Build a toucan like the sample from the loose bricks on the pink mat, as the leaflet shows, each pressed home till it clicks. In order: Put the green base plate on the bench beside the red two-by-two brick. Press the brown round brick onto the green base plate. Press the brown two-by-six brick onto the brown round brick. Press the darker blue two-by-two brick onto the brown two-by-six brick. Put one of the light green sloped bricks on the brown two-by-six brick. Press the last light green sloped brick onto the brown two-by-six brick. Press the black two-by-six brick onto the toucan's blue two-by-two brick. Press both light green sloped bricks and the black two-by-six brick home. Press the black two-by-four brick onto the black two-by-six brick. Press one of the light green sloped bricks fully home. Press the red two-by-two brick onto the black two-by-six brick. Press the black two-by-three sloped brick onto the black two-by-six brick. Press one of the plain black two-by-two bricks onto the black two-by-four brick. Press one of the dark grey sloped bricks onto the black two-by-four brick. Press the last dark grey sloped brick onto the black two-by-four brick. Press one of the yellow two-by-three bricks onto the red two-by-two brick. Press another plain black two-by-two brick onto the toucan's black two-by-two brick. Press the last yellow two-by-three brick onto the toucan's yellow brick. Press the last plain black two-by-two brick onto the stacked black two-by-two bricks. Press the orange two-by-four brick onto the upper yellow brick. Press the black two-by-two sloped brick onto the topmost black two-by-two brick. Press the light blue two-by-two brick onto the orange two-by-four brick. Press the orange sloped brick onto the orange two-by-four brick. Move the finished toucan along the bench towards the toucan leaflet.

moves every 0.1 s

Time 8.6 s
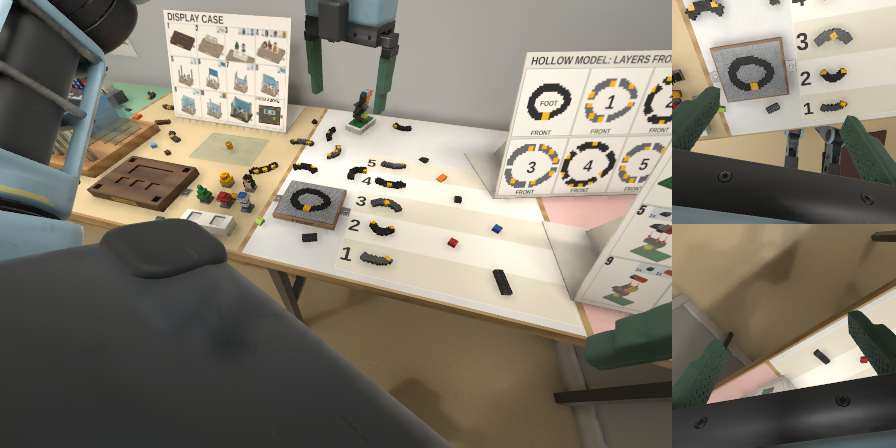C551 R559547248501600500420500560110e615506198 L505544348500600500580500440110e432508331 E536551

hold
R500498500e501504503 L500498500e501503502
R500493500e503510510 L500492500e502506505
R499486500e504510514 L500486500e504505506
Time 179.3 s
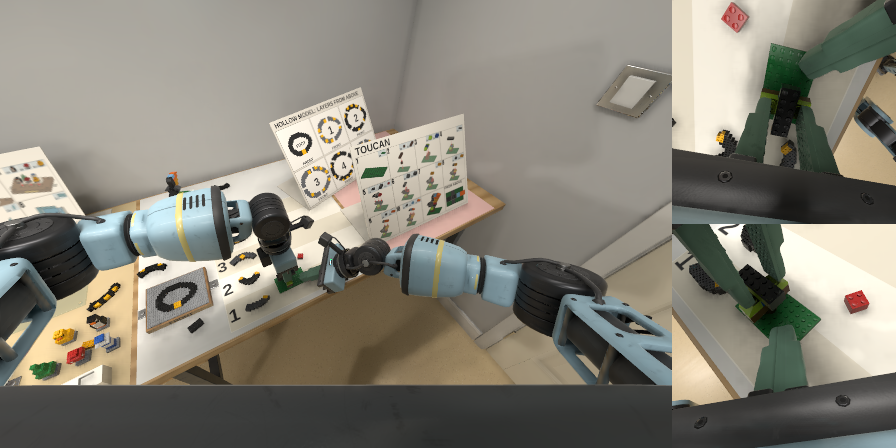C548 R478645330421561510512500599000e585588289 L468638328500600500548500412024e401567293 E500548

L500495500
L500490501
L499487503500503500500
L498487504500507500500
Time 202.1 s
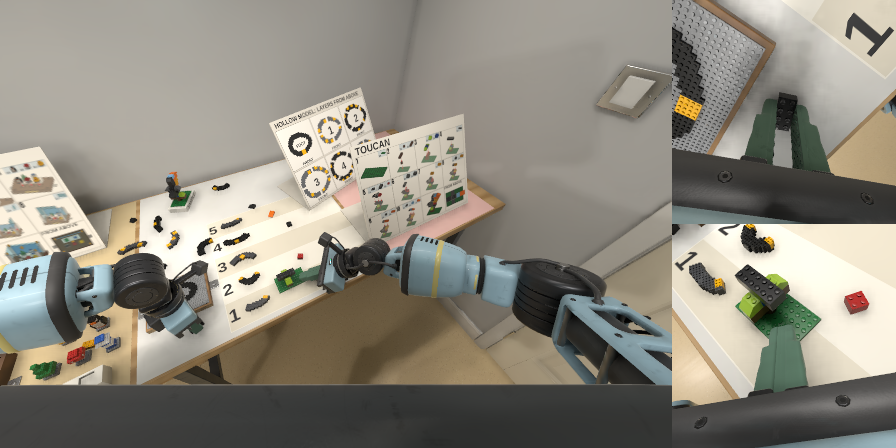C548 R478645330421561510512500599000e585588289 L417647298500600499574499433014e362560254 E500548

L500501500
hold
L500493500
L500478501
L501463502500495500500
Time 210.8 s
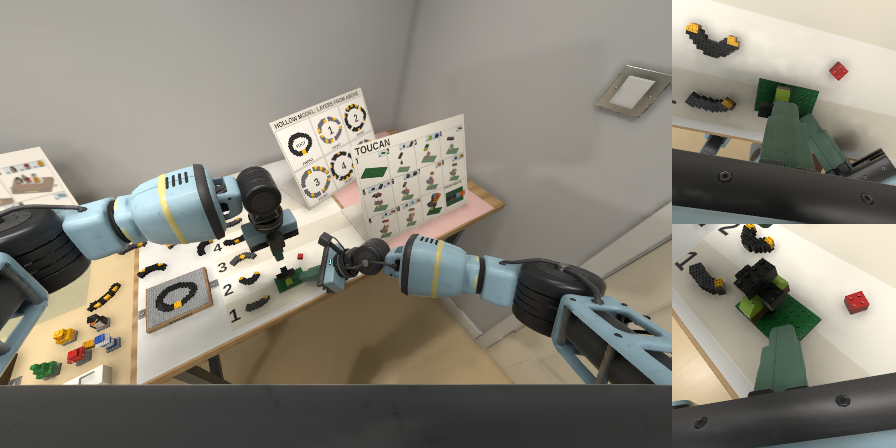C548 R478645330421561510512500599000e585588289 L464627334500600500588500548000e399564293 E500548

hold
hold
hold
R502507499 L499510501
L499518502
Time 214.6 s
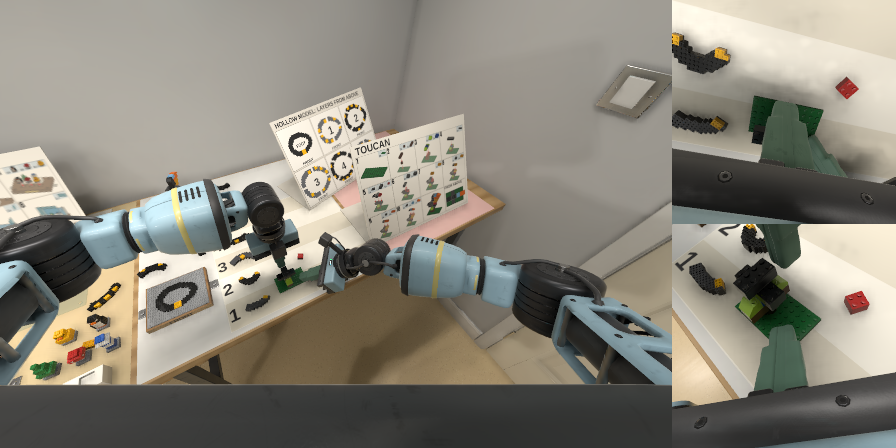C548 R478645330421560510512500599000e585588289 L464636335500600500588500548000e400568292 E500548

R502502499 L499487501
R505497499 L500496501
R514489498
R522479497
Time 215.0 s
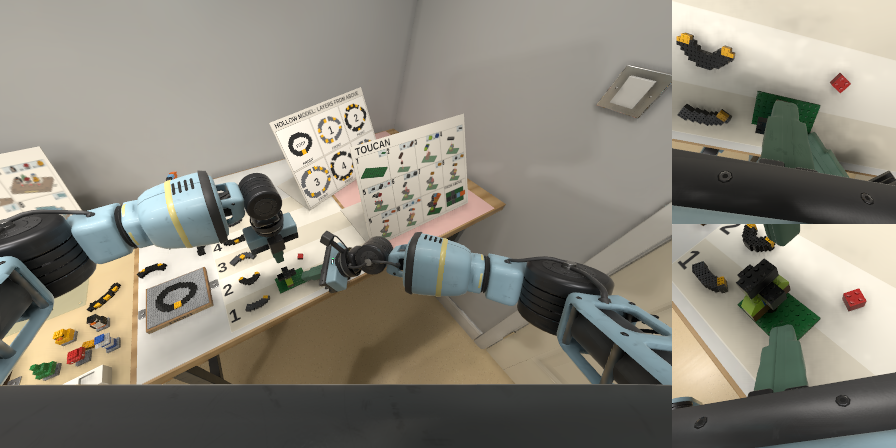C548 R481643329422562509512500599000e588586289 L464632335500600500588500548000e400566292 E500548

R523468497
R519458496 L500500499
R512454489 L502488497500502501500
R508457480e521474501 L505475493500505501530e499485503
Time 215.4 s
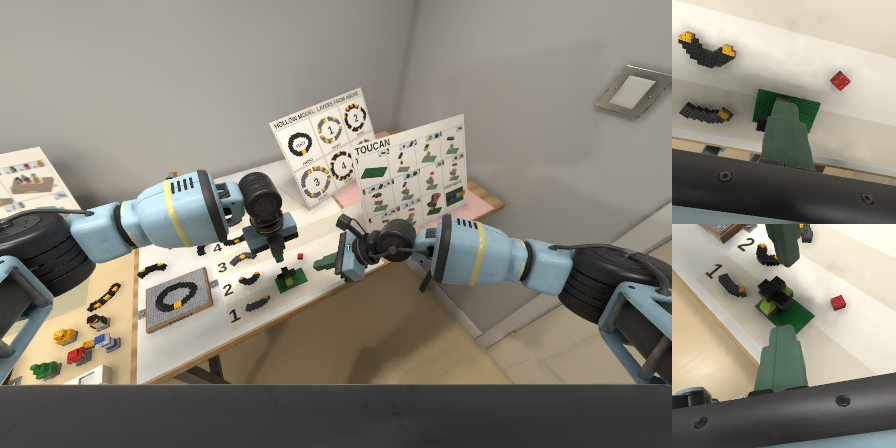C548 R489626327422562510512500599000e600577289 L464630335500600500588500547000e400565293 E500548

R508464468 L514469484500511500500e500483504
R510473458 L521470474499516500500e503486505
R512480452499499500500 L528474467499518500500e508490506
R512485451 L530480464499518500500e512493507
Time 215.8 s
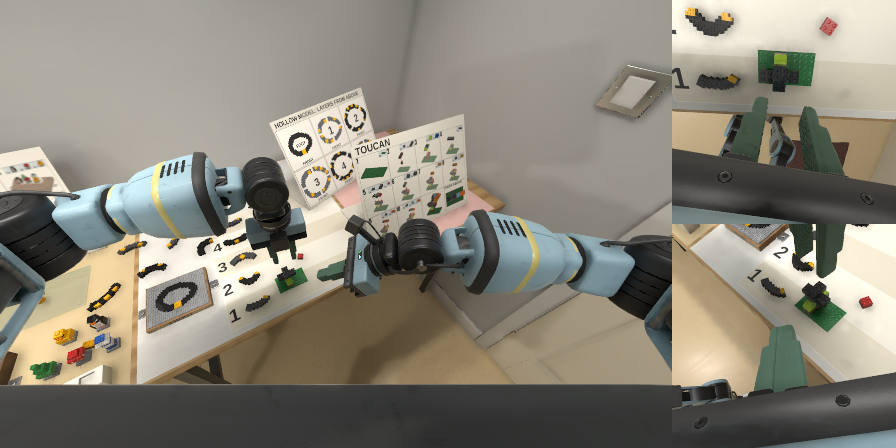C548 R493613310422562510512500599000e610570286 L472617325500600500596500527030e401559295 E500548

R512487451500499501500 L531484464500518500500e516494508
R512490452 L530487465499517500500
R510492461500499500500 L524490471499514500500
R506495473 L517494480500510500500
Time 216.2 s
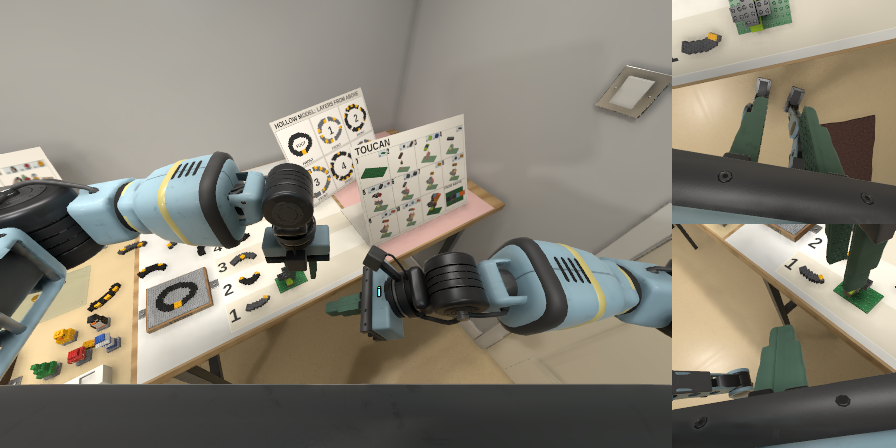C548 R498608291422561510512499599000e617572279 L485611310500600500600500503030e408557298 E500548

R502497486 L508497490500505500500
hold
hold
R500501500 L500501500
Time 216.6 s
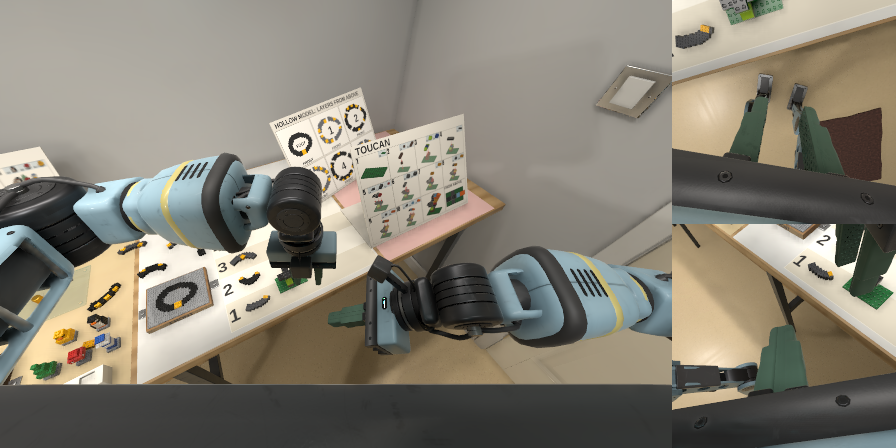C548 R499607287422562509511500599000e618573277 L487610308500600500600500499030e410557299 E500548

B501500500
B508502500
B521506500
B535510500
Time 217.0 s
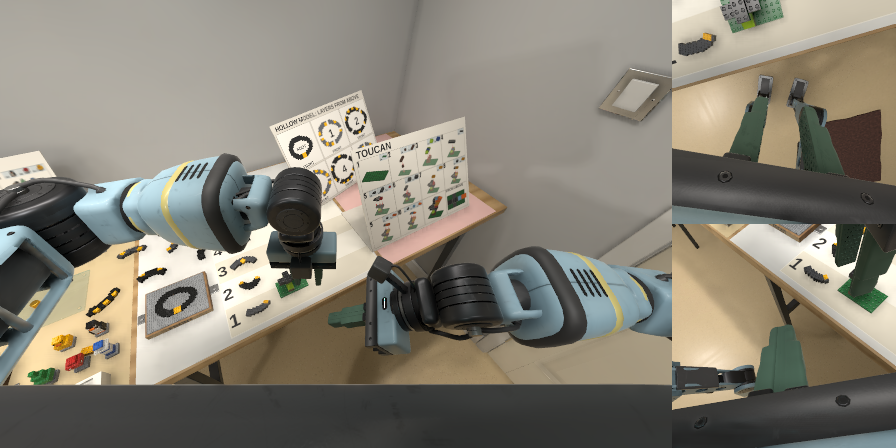C548 R499607288422561509511499599000e619573277 L487610308499600501600501499030e410557299 E500548

B547513500
B554515501
B556516501
B553515500
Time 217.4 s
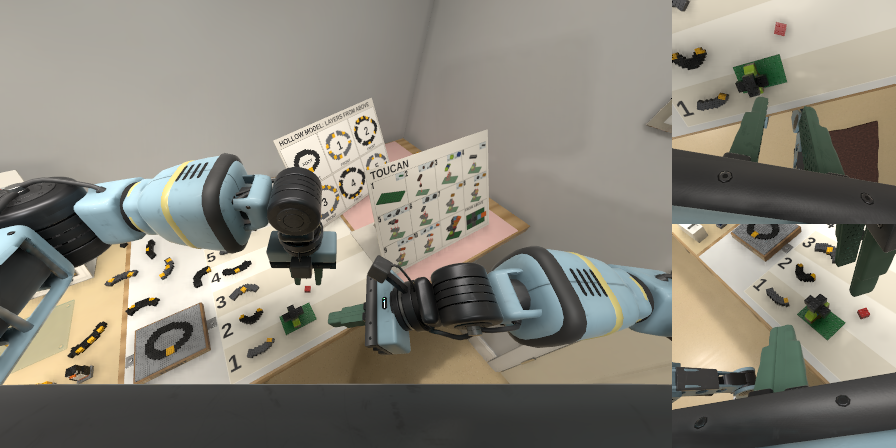C548 R499607287422562509511500599000e619573274 L487610308500600500600500499030e411557296 E500548

B546513500
B534510500
B520505500
R501499496500500500500
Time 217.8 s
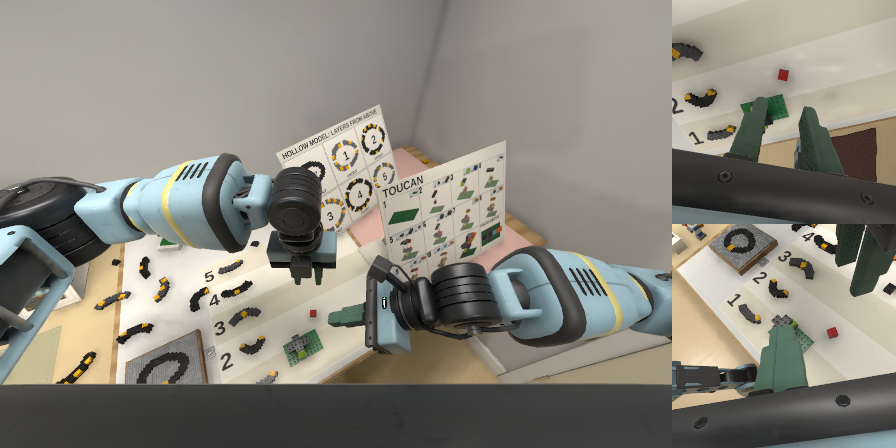C549 R499607287422562509511500599000e619572276 L487610307500600499600500499030e411557297 E500548

hold
hold
hold
hold
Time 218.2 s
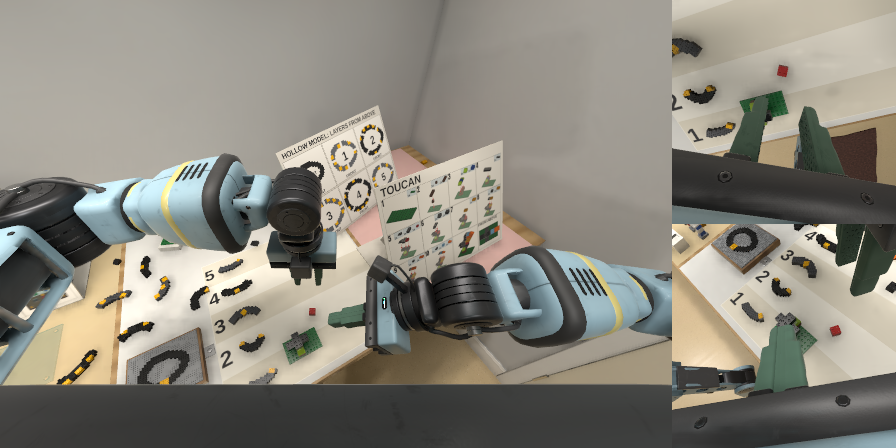C548 R499607287422562509511500599000e619572277 L487610308500600500600500499030e410557299 E500548

hold
hold
hold
hold
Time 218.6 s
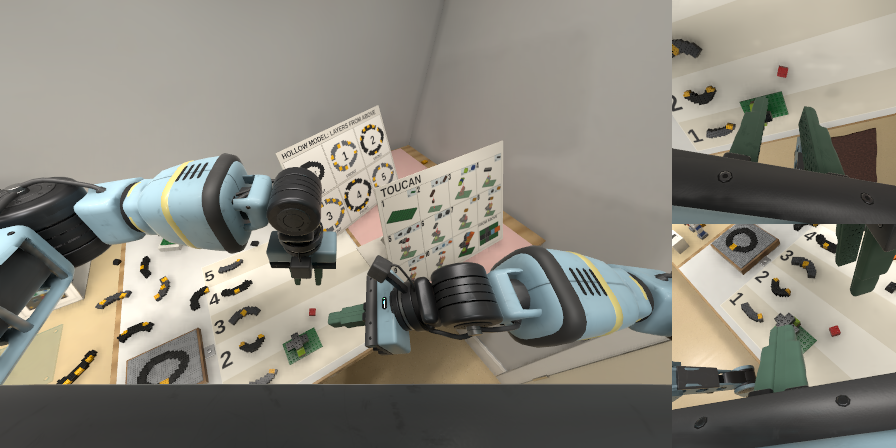C548 R499607287422562509511500599000e618572277 L487610308500600500600500499030e410557299 E500548

L500514500
R499501499 L499529500
R499501499 L499540499500499500500
L499543499
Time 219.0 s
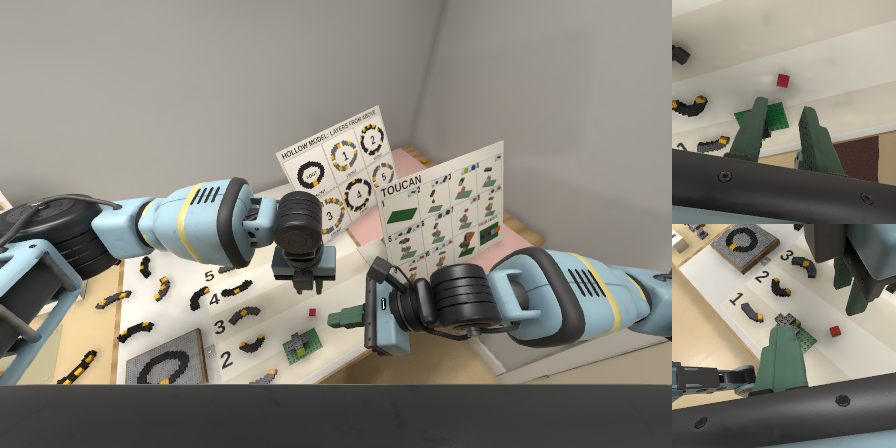C548 R499607287422562509511500599000e618573277 L487623308500600500600500500030e410563298 E500548

L499538498
L499526499
L500513500
hold
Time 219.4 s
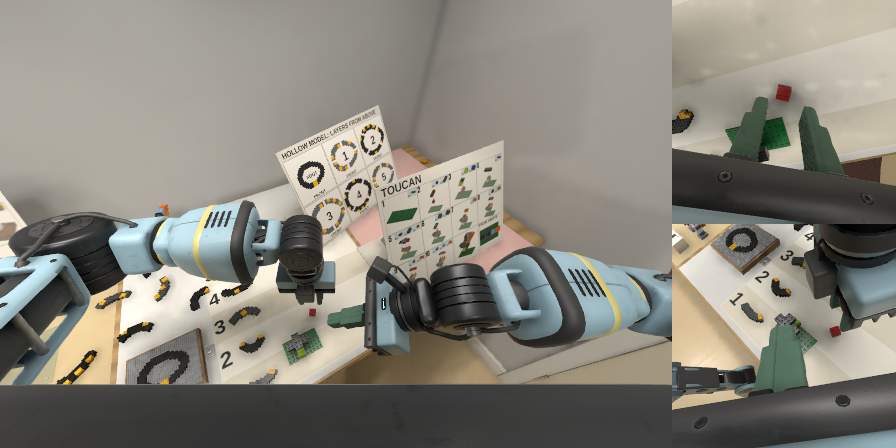C548 R499607287422562509511500599000e618573277 L486632307500600500600500500030e410569296 E500548

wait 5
L500500500500499500500
hold
hold
L500506499e500500500
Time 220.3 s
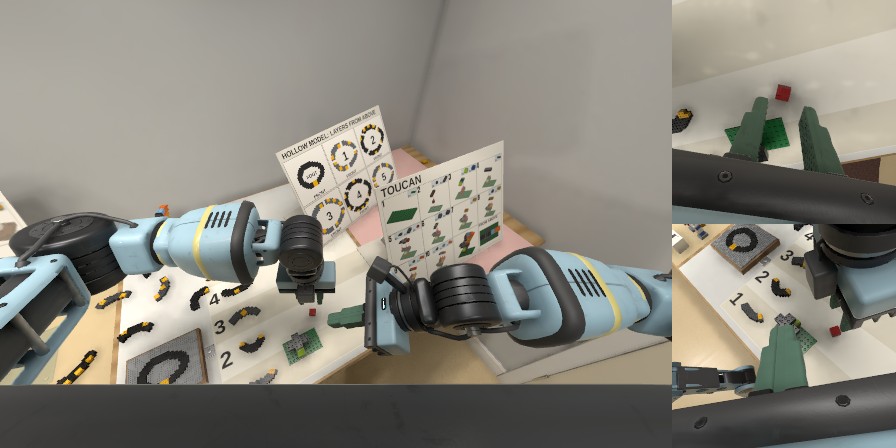C548 R499607287422562509511500599000e618573277 L486632307500600500600500500030e410569296 E500548

L500513499e501503499
L500517500
L500518500
L500518500
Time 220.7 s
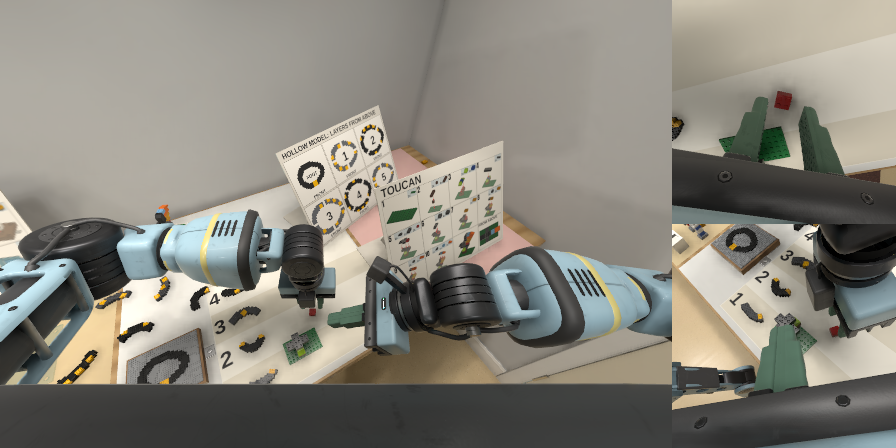C548 R499607287422562509511500599000e618573277 L486639307500600500600500501030e411572295 E500548

L500517500
L500516500
L500515500
L500509500
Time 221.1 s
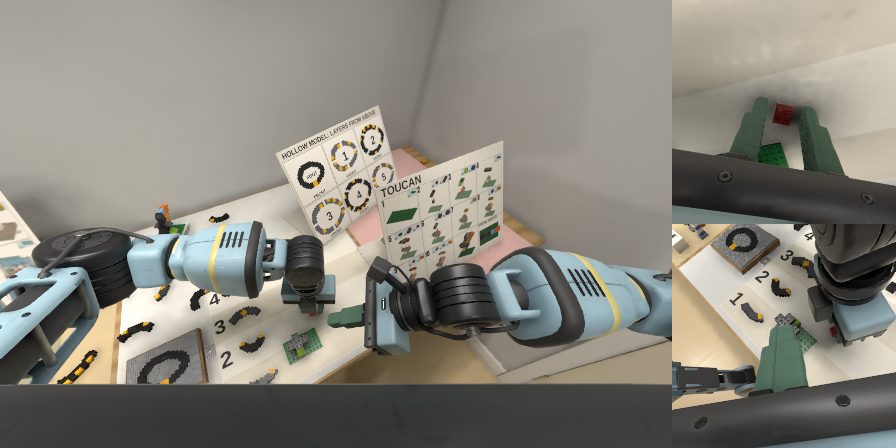C548 R499607287422562509511500599000e618573277 L486646307500600500600500501030e412576294 E500548

L500503500
hold
hold
L500500500500500500470
L500499500
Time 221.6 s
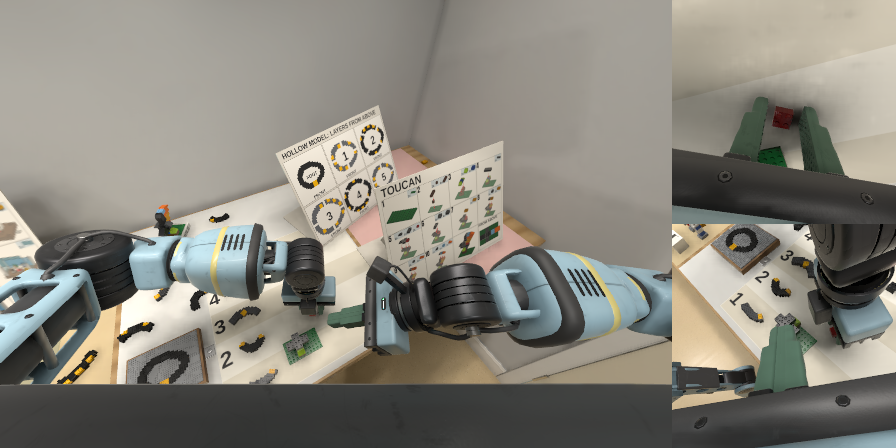C548 R499607287422562509511500599000e618573277 L486647307500600500600500500029e412576294 E500548

hold
hold
hold
hold
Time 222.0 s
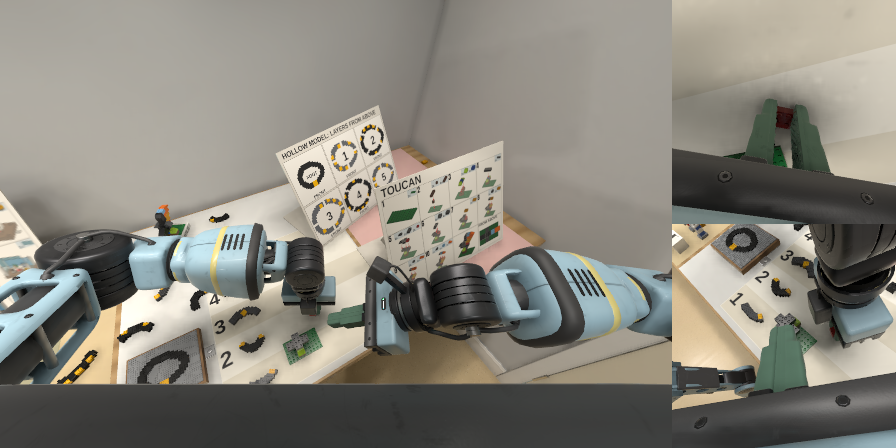C548 R499607287422562509511500599000e618573277 L486647307500600500600500500014e412576294 E500548

R499507500 L500492500
R498519500 L500479500
R498532500 L500467500500506500500e496480506
R498542500 L500461500499516500500e496475508
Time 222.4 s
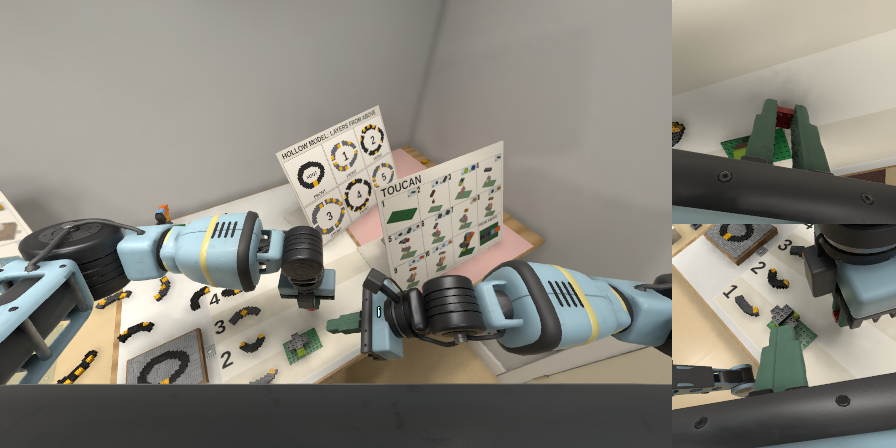C548 R498617287422562509511500599000e617577276 L486636307500600500600500494014e411572296 E500548

R498547500 L500460498499525500500e497474507
R497548500 L500462493499530500500e496476506
R494539501 L499467485500532500500e496479503
R490527501500500500500 L496478473500532500500e495486501
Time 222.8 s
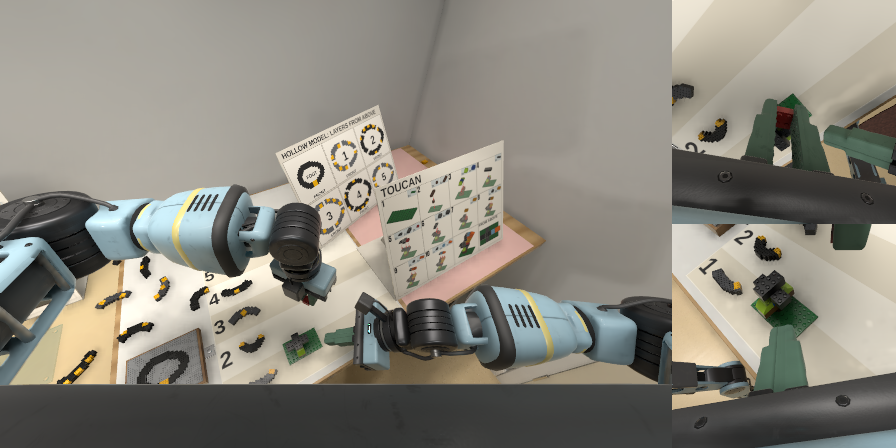C548 R496636287422562508511500599000e614587273 L486621302500600500587500451014e409561298 E500548

R490514501 L496492467500532500500
R495507500 L495509465499532501500
L497517473499529500500
L499522485499524500500
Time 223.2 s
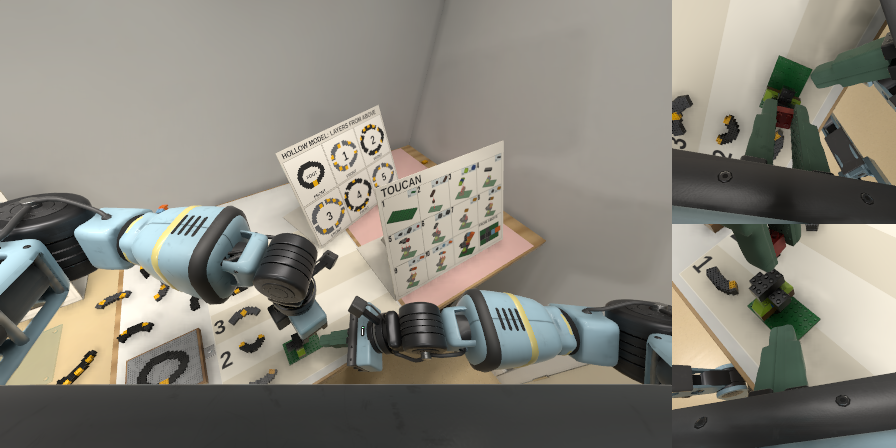C548 R494638287422562508511500599000e611589273 L484625290500600500557500418014e407561297 E500548

L499518495500516500500
L500509499500507500500
hold
hold
hold
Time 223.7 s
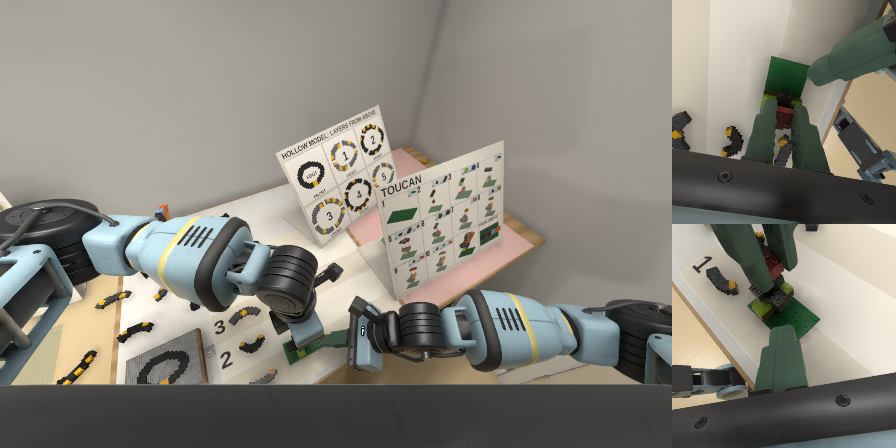C548 R494638287422562508511500599000e611589273 L484628289500600500548500412014e408564297 E500548

R495507501500501500500
R491515502 L500501500
R491516502500501500500 L501507500500501500500
R493514502 L503514500500502500500
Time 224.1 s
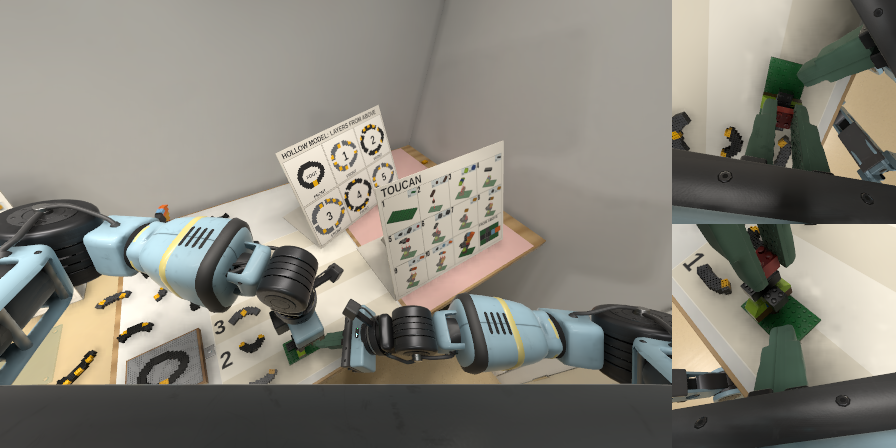C548 R491643288422562509512500599000e608593272 L484630289500600500548500412014e408564297 E500548

R496512501500501500500 L502517500
R498510500 L500516499
R500509500 L500510500
hold
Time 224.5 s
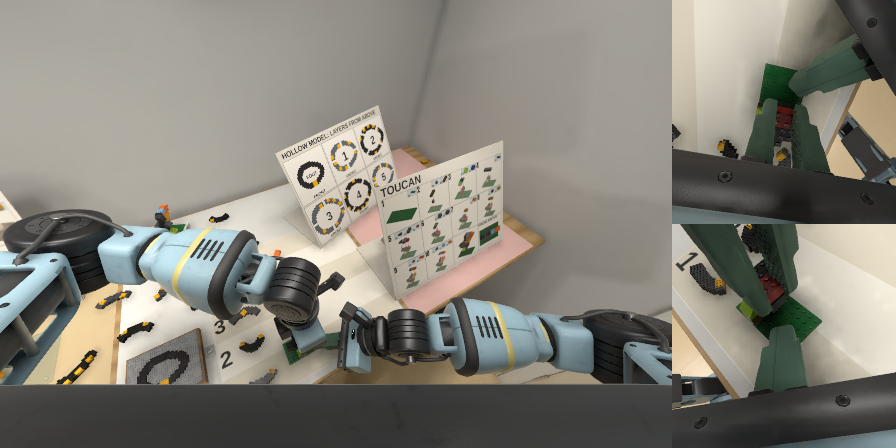C548 R489645289421560510513500599000e607595272 L485636289500600500547500411014e409568296 E500548

hold
hold
L499500500
L497501501
L496502501500499500500
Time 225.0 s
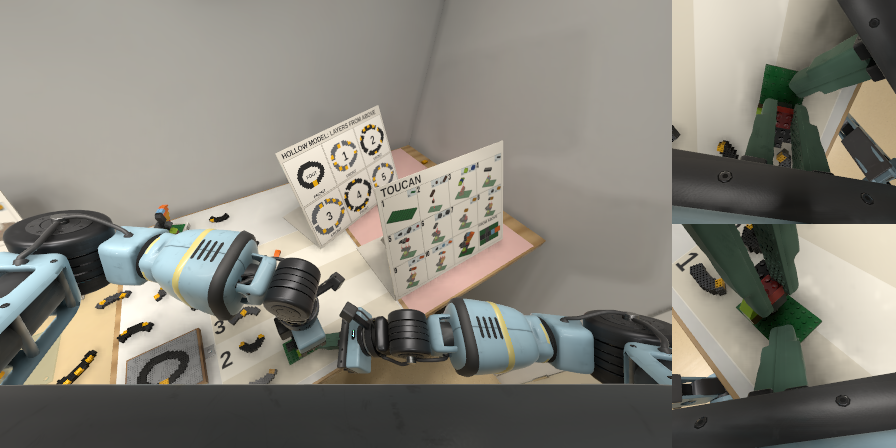C548 R489645289421560510513500599000e607595272 L485636289500600500547500411014e408568296 E500548

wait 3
L499501500
hold
L499501499
L500501499
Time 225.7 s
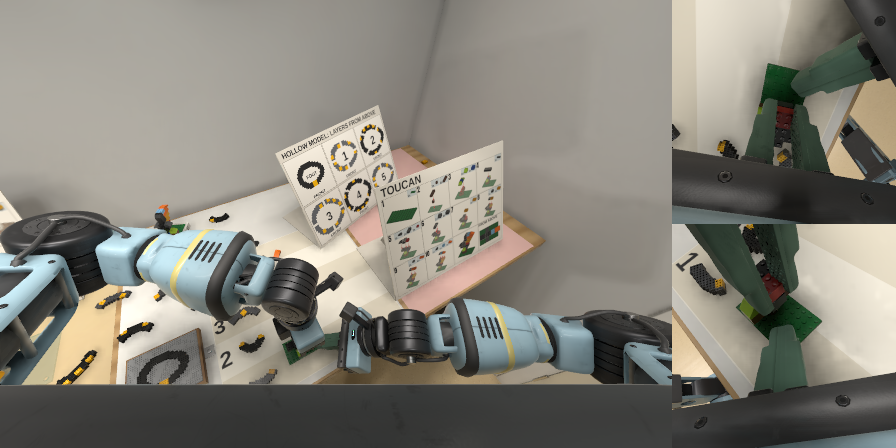C548 R489645289421560510513500599000e607595272 L484636289500600500547500412014e408568296 E500548

hold
L500501498
hold
L500500499
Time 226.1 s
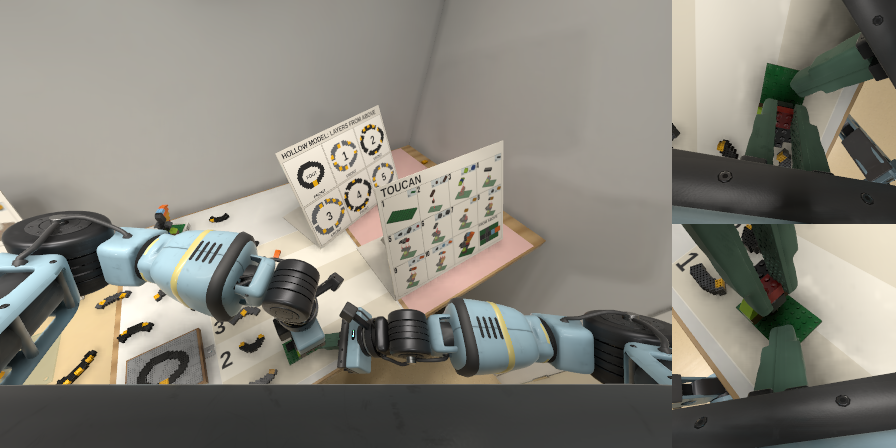C548 R489645289421560510513500599000e607595272 L484636289500600500547500412014e408568296 E500548

L499501500
hold
L499501501500500500500
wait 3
L499500500
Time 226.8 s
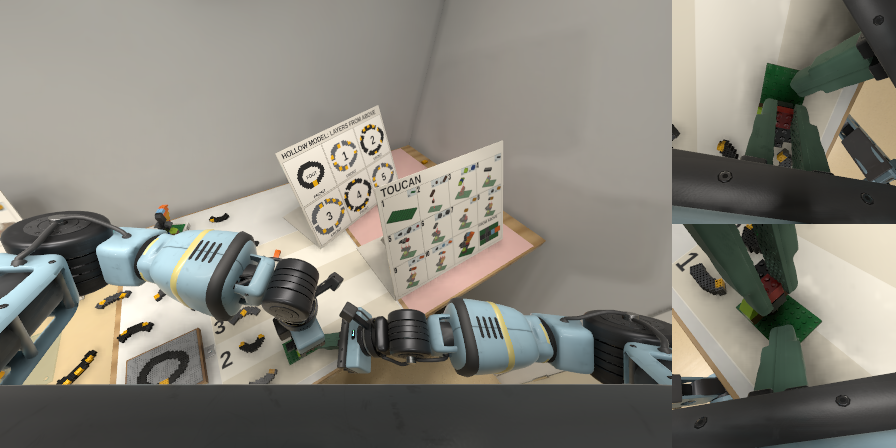C548 R489645289421560510513500599000e607595272 L484636289500600500547500412014e408568296 E500548

hold
hold
L499501501
L499501502
L499502502
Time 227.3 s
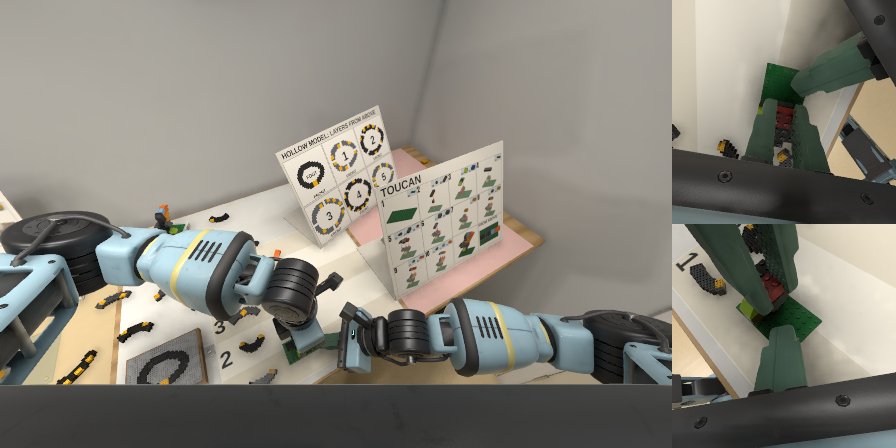C548 R489645289421560510513500599000e607595272 L484636289500600500547500412014e408568296 E500548

L499502502
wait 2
L499501501
hold
L499501500
L500502500
L500502499
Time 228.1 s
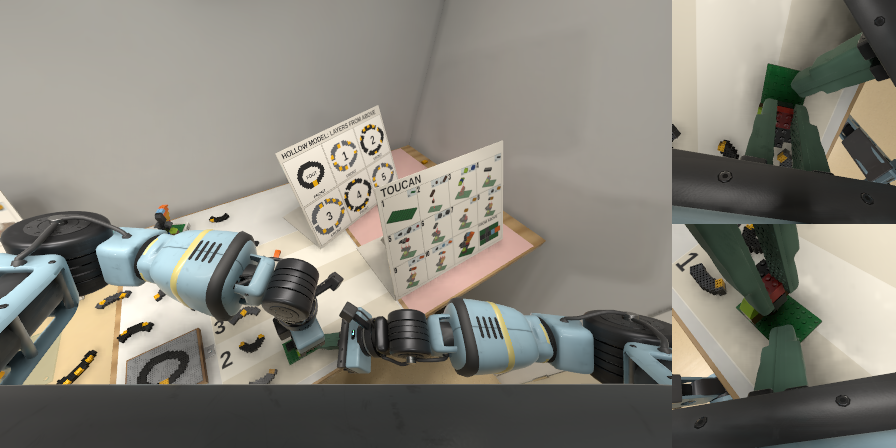C548 R489645289421560510513500599000e607595272 L484636289500600500547500412014e408568296 E500548

hold
L500501499
hold
L499502500
hold
L499501501
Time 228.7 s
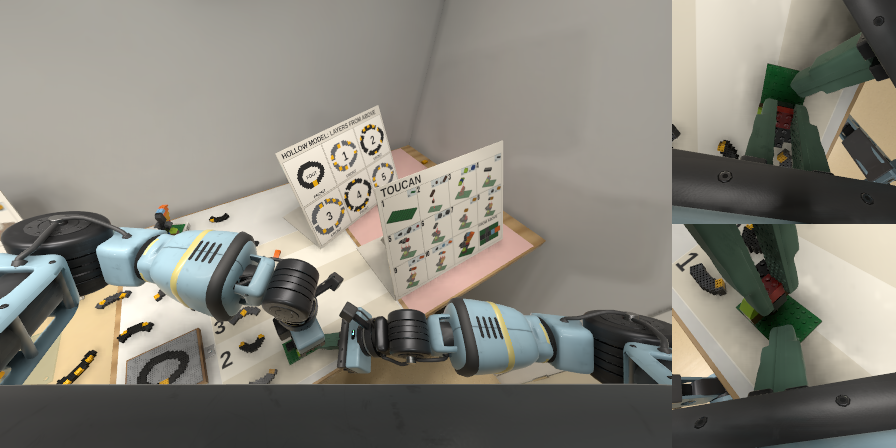C548 R489645289421560510513500599000e607595272 L484636289500600500547500412014e408568296 E500548

hold
hold
L499502501
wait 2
L499502500
L498503499500500501500
hold
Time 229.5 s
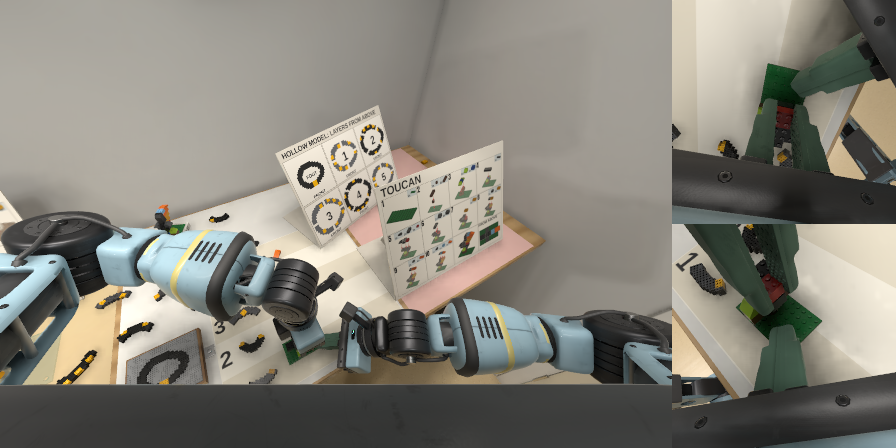C548 R489645289421560510513500599000e607595272 L484636289500600500547500412014e408568296 E500548

L498504499499500502500
hold
hold
R501509500 L497505499
R501510500 L496507498499500501500
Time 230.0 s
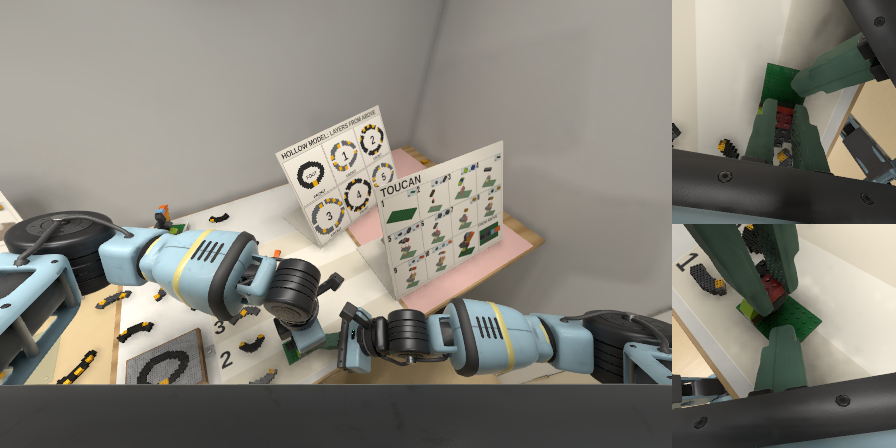C548 R489645289421560510512500599000e607595272 L484636289499600500547501412014e409568296 E500548

L496508498498500501500
L496508498
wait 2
L498503499499500500500
L500500500500500499510
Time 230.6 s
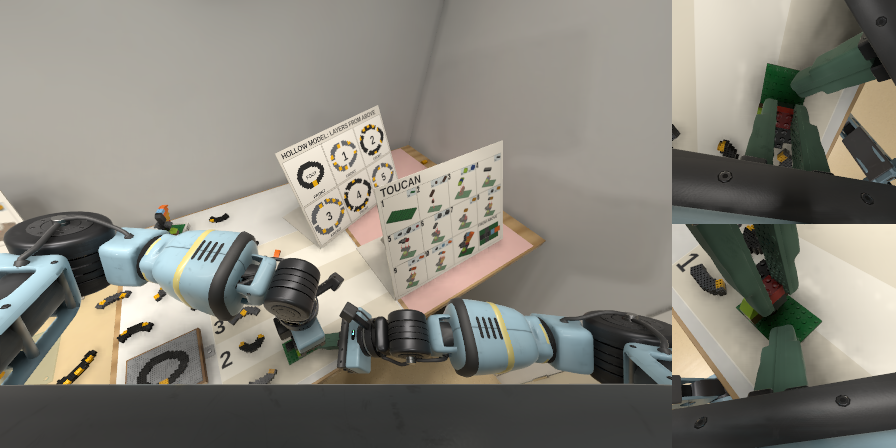C548 R489645289420560510512500599000e607595272 L484637289499600500547500412014e408568296 E500548

R501509500 L500499500
R501507500 L500499500
L500494501500500500500
L500487502
